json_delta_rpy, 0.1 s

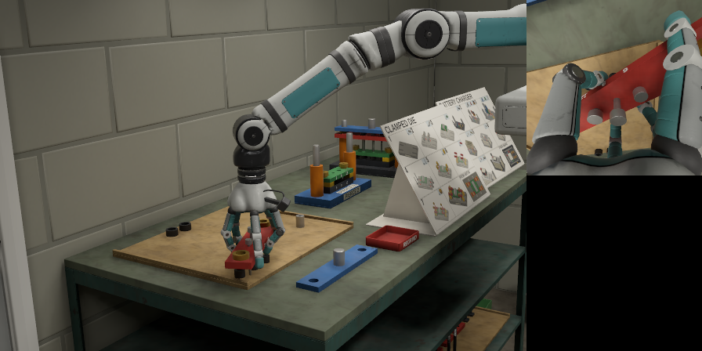R 579 512 57, 2 2 -100, 91 40 3, 46, tips 0 -28 145, 95 -35 141, 17 29 146, -16 28 146, -97 -35 140. Base. Camera -250 1588 544, 58 -78 -23, -81 -59 -4

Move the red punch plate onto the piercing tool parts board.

{"arm": {"position": {"x": -0.5, "y": 0.6, "z": -7.2}, "grip": 0.20}}
